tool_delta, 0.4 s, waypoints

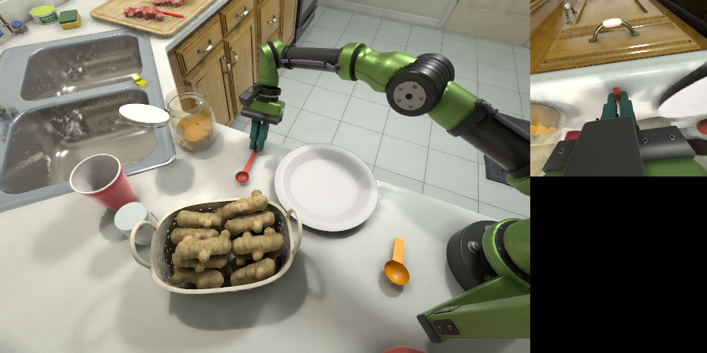R -22 516 435, -18 87 -46, 93 0 -36, 10. Camera 533, 0 84 54, 100 0 0

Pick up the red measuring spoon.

R483489452512518492490
